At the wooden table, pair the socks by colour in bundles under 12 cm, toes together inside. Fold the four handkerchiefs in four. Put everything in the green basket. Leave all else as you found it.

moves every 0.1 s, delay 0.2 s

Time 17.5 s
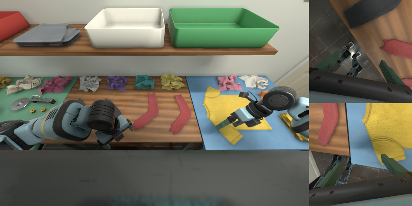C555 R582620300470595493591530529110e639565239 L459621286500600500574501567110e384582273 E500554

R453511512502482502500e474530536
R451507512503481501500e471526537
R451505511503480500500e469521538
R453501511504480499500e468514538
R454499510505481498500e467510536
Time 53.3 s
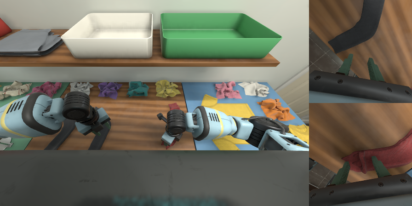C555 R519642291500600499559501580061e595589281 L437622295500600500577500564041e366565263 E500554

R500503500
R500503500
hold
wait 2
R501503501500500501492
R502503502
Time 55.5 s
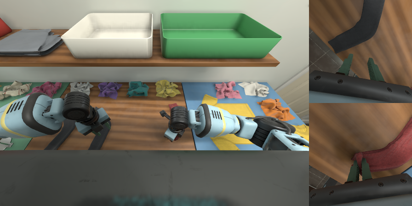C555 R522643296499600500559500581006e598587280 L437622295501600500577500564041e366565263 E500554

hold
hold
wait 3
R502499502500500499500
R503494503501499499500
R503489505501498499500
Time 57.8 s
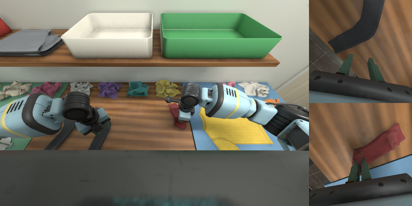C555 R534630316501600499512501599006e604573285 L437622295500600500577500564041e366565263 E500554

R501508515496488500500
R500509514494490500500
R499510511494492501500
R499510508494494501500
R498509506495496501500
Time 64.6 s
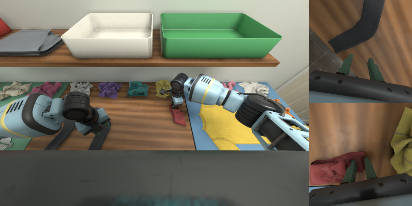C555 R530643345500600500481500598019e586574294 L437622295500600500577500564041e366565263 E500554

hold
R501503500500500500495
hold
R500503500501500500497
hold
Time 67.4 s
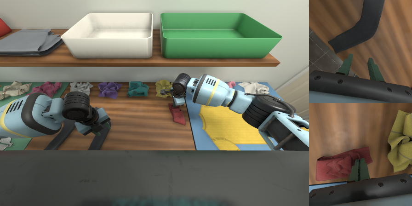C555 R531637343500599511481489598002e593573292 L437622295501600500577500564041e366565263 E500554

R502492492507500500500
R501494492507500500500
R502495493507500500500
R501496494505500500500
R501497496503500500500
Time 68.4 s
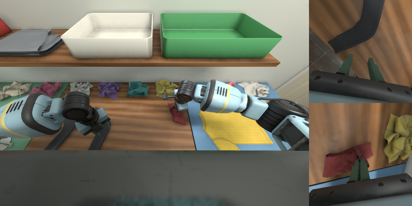C555 R532632338500596529481472594002e600572288 L437622295500600500577500564041e366565263 E500554

R501500495503500501500
R502500492504501501500
R502500490505501500500
R502500489505501500500
R502500488505501501500
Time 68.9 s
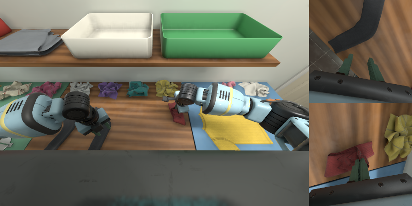C555 R533631335500594534482466592002e603573286 L437622295501600500577500564041e366565263 E500554

R502500488505501501500
R502501488505502501500
R502503489505502501500e506501495
R502504490505501500500e505502495
R502505490504501500500
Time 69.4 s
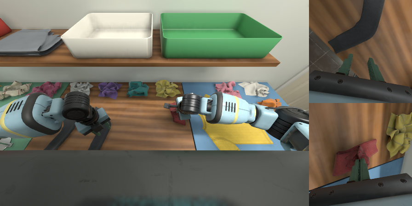C555 R534632329500590543486457589002e607575282 L437622295501600500577500564041e366565263 E500554

R501507489504501501500
R501508490503501501500
R501507492503501500500
R501506494
R500504496501500500500
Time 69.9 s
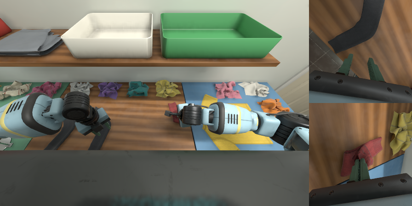C555 R535635323500587549488451586002e609578279 L437622295500600500577500564041e366565263 E500554

R500502498
hold
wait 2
R501501498500501501500
R501501495
R501501493500501501500
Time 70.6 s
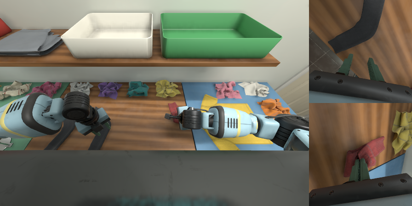C555 R535637322500586550488450586002e609579277 L437622295500600500577500564041e366565263 E500554

R501502493500502501500
R501502493
R501501494500501500500
R500501496
hold
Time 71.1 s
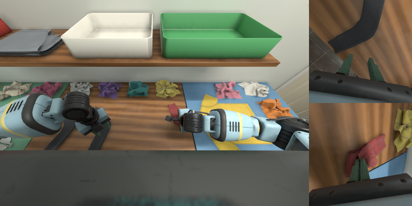C555 R535637319500586550491450586002e610580276 L437622295500600500577500564041e366565263 E500554

hold
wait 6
R500500500500500501518
hold
hold
hold
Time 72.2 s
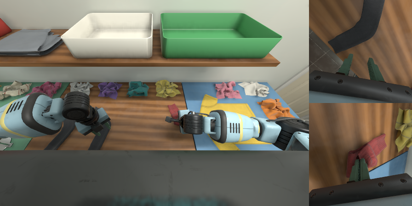C555 R535638318500586550492450586010e611581276 L437622295500600500577500564041e366565263 E500554

hold
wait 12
R501495497499500499500
R501489494497500499500
R500484494495500499500
R500484495494499499500
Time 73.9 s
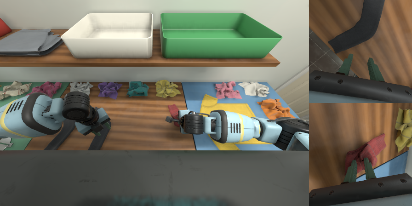C555 R535636317500587549491451587020e611580276 L437622295500600500577500564041e366565263 E500554

R499488498494499499500
R499494502494499499500
R498497509495498499500
R497499515495498499500
R497500521495498499500e492492511
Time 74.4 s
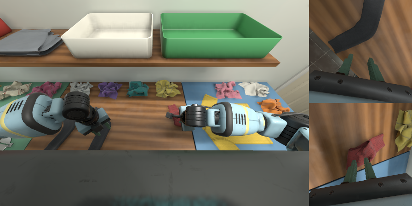C555 R535630316501592539489461591020e610576279 L437622295500600500577500564041e366565263 E500554

R496500525495498499500
R495500526495497500500
R495500524494497500500
R496500523494498500500
R496502520493498499500
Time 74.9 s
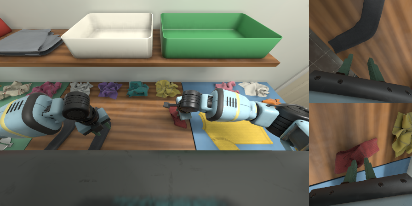C555 R533630328500595530484470594020e604573285 L437622295500600500577500564041e366565263 E500554

R496505518493498499500
R496507517492499500500
R496510517491499500500
R496511517491498500500
R497511515491498500500
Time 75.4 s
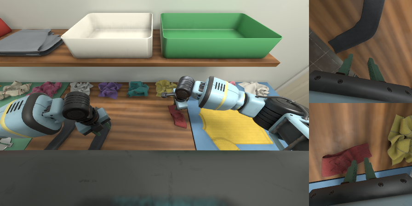C555 R531632339500599516481485597020e595572291 L437622295500600500577500564041e366565263 E500554

R497510512492499500500
R498508509494499499500
R499505506496499499500
hold
R500501501
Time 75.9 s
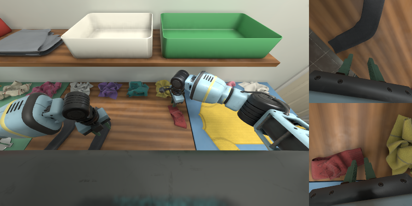C555 R529638346500600501478499597020e585573295 L437622295500600500577500564041e366565263 E500554

hold
hold
R500502498
R499505495500500500503
R499506494
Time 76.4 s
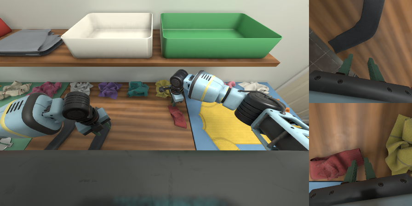C555 R529638346501600500478500597020e585573295 L437622295500600500577500564041e366565263 E500554

R500506494500499501500
R500506494
R500506495
R499503497
hold
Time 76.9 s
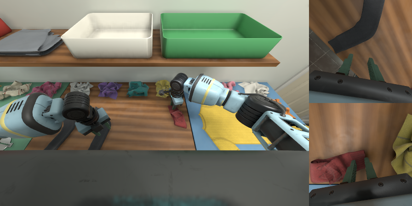C555 R528642343500600500477500597023e586575293 L437622295500600500577500564041e366565263 E500554

R500500500
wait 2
R500501500
R500502500
R500503500
R500504500500499500497
R500504500500499500509
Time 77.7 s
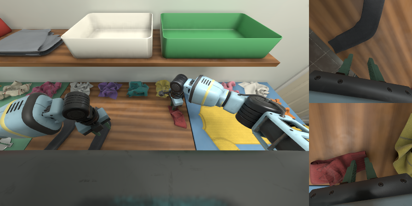C555 R528643343500600500477500597023e586575293 L437622295500600500577500564041e366565263 E500554

R500504500500500500490
hold
hold
R501504499500500499509
R501503499500500499505
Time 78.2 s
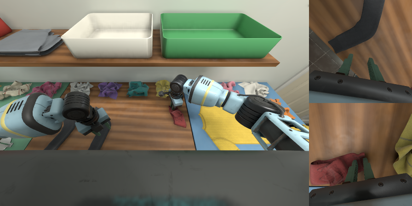C555 R528643343499600500476499597013e586576293 L437622295500600500577500564041e366565263 E500554

hold
hold
hold
R501503499499500500495
hold
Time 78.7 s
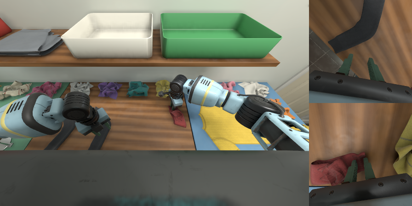C555 R528643343500600501476499597018e586576293 L437622295500600500577500564041e366565263 E500554

R501503499500500500496
hold
R501504499500500500497
hold
R501503499499500499495
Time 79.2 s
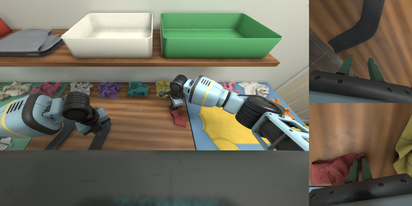C555 R528643343500600501476499597005e586576293 L437622295500600500577500564041e366565263 E500554

hold
R501504499
hold
hold
R501503499
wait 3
R501501499501501500500
R501497498503501500500
R501493498504500500500
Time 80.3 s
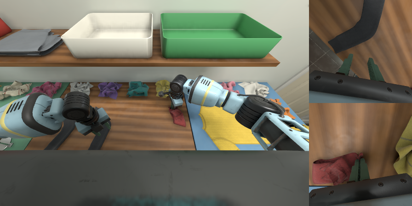C555 R528643343500600500476500597002e586576293 L437622295500600500577500564041e366565263 E500554

R501489499505500500500
R502487499507500500500
R502486498508500500500
R502487497508500500500
R502488496508500500500
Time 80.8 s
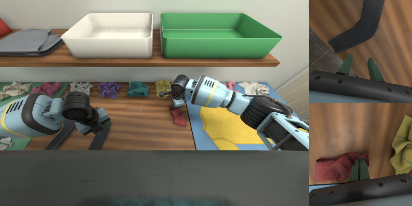C555 R529638342500599511477490597002e592574291 L437622295501600500577500564041e366565263 E500554

R502488495509500501500
R502488494510500501500
R502489492510501500500
R502489492509501500500
R503490491508501500500
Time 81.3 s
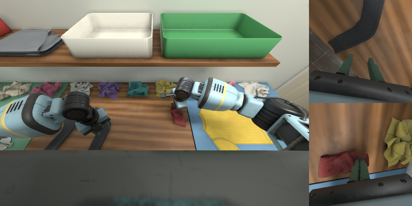C555 R530631339499596528477473593002e600573288 L437622295501600500577500564041e366565263 E500554

R503491490508500500500
R503493490507500501500
R503494490505501501500
R503494489504501500500
R503494488504501500500
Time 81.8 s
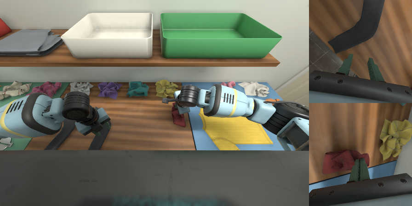C555 R532626334499591542479459589002e605573285 L437622295501600500577500564041e366565263 E500554

R503495488504501500500
R503496488504501500500
R503497488503501501500
R502498489502501501500
R501498492e503498499
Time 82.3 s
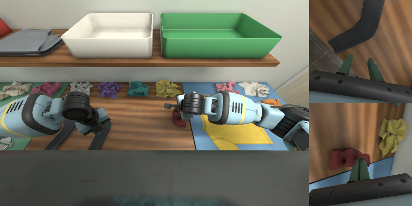C555 R534623327500587549480452586002e609573282 L437622295501600500577500564041e366565263 E500554

R501499495e502497500
R501500497
hold
hold
hold
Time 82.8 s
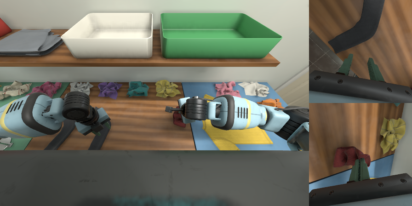C555 R534622324500587550481451585002e610573281 L437622295500600500577500564041e366565263 E500554

R500500498501501500500
R501500494501501501500
R501500491501501501500
R502500490501502501500
R502501489501502501500
R501502488502502501500
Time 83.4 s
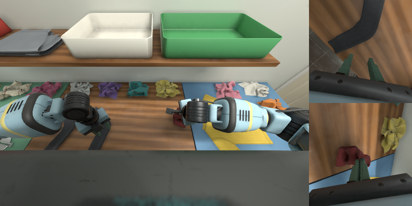C555 R535622321500586551483450585002e611574280 L437622295500600500577500564041e366565263 E500554

R502502488502502501500
R502503489502502501500
R502505489502503502500
R502507489503503502500
R502508490503502501500
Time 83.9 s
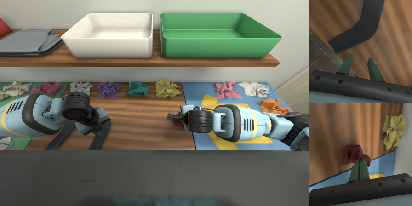C555 R536624315500584554488447584002e612577276 L437622295501600500577500564041e366565263 E500554

R502509490502502501500
R501510492502502502500
R501511493501502502500
R502511494501502501500
R502511495500502501500
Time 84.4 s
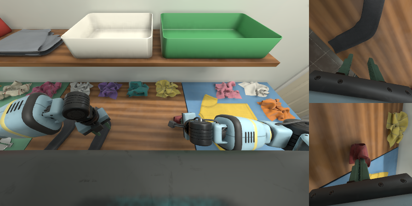C555 R537629309500582557493443582002e614581272 L437622295501600500577500564041e366565263 E500554

R501511496
R500511497500501501500
R500508498
R500505500e500499501
hold
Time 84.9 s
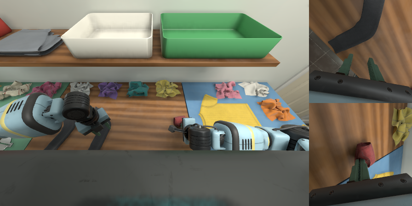C555 R537634307500582557497443582002e614584270 L437622295500600500577500564041e366565263 E500554

hold
hold
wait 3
R500502499
R500505499500501500500
R500506499
